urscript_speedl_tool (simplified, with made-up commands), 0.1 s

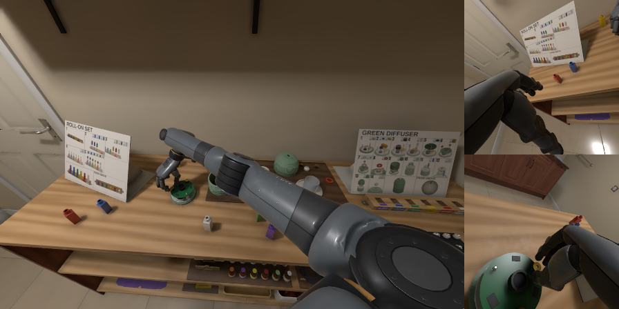R -269 546 468, -1 100 0, -79 -1 -62, 19, tips 17 29 124, 25 65 125, 6 65 125, -13 40 67. L -548 321 72, -1 100 -1, 43 -1 -90, 96, tips 17 13 122, 29 -106 123, 6 -107 125, -18 -107 121. Base. Head -25 38. Camera 613, 0 62 79, 100 0 0

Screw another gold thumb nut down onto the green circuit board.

right: speedl(in_tool([0.007, 0.003, 0.010, 0.00, 0.00, 0.00]), a=5)
right: rq_move(204)
right: set_thumb([0.000, 0.000, 0.000])
right: set_index([0.000, 0.000, 0.000])
right: set_middle([0.000, 0.000, 0.000])
right: set_ring([0.000, 0.000, 0.000])
left: speedl(in_tool([0.000, 0.000, 0.000, 0.00, 0.00, 0.00]), a=5)
left: rq_move(0)
left: set_thumb([0.000, 0.000, 0.000])
left: set_index([0.000, 0.000, 0.000])
left: set_middle([0.000, 0.000, 0.000])
left: set_ring([0.000, 0.000, 0.000])
set_base([0.000, 0.000, 0.00])
set_head([0.00, 0.00])
